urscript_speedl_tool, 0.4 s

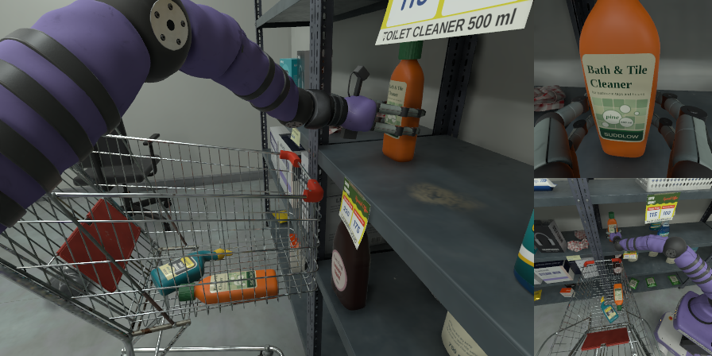R 284 147 653, 95 17 26, 27 0 -96, 74, tips 18 -46 147, 18 44 147, -18 44 147, -18 -46 147. Camera 1204, -2 39 92, 100 4 0

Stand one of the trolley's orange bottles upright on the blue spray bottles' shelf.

speedl(in_tool([-0.001, 0.000, -0.003, 0.00, 0.00, 0.00]), a=5)
rq_move(112)
set_thumb([-0.001, -0.063, 0.009])
set_index([0.000, 0.102, 0.026])
set_middle([0.000, 0.102, 0.026])
set_ring([0.000, -0.108, 0.026])
